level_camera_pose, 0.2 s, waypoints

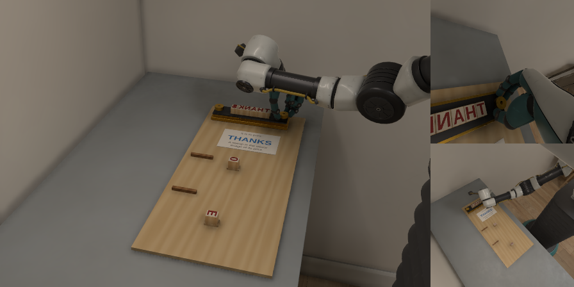R 191 610 1130, 0 100 -1, 83 0 55, 23, tips 13 29 124, 24 67 125, 5 66 124, -10 41 57, -22 41 51. Base. Camera 654, 1 53 85, 100 -1 0
R548652532500600499583500555023t500500500i500500500m500500500r500500500l500500500 B500500500

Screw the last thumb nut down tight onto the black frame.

R548652532500600500554500584024
